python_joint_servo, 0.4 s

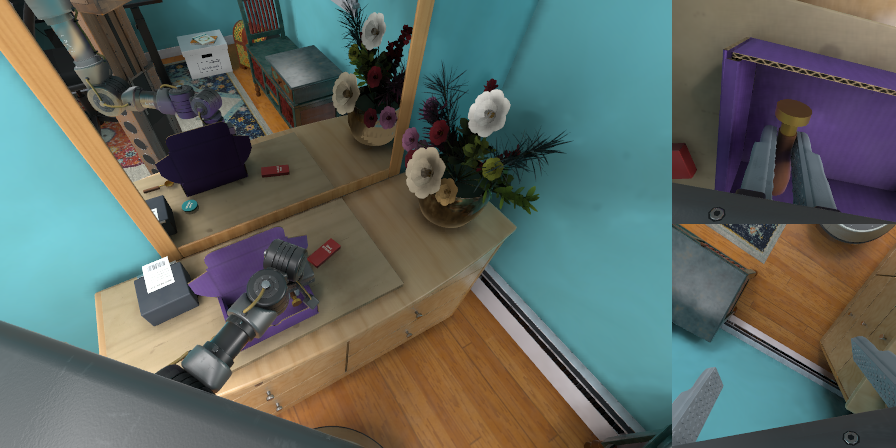R joints -14 126 6 119 -64 25 131, 378 -509 1229, 0 0 -100, 0 100 0, 110. L joints 5 5 -16 91 11 -90 48, 462 241 795, 11 9 -99, -69 72 -1, 14. Torso joints 894. Base. Head 16 52. Camera 123 21 1583, 59 17 -79, 28 -96 0
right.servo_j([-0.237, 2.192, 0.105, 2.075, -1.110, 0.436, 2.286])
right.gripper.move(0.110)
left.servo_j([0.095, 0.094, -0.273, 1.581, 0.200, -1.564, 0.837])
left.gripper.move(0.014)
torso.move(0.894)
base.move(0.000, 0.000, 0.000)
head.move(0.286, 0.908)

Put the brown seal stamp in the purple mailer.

right.servo_j([-0.238, 2.191, 0.105, 2.074, -1.110, 0.436, 2.285])
left.servo_j([0.094, 0.075, -0.260, 1.484, 0.195, -1.467, 0.830])
left.gripper.move(0.000)
